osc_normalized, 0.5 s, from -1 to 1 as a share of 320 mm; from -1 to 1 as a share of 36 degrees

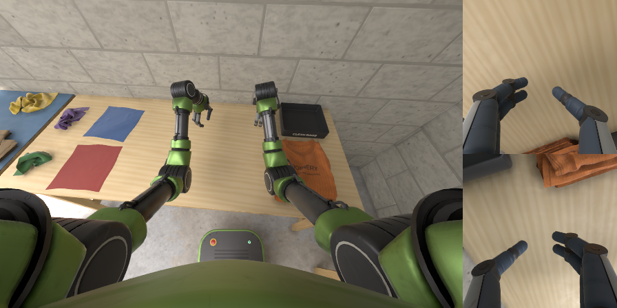R 699 -150 160, 0 0 -100, -97 24 0, 39, tips 0 -28 145, 12 28 147, -12 28 147. L 693 144 162, 0 0 -100, 78 -63 0, 39, tips 0 28 146, 12 -27 147, -12 -27 147. Base. Head 0 58. Camera 105 -2 771, 53 0 -85, 0 -100 0

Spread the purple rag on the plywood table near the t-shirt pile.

[0.000, 0.001, 0.000, 0.000, 0.000, 0.000, 0.38, 0.000, 0.000, 0.000, 0.000, 0.000, 0.000, 0.000, 0.000, 0.000, 0.000, 0.001, 0.000, 0.000, 0.000, 0.000, 0.38, 0.000, 0.000, 0.000, 0.000, 0.000, 0.000, 0.000, 0.000, 0.000, 0.135, 0.460, 0.083, 0.000, 0.000]
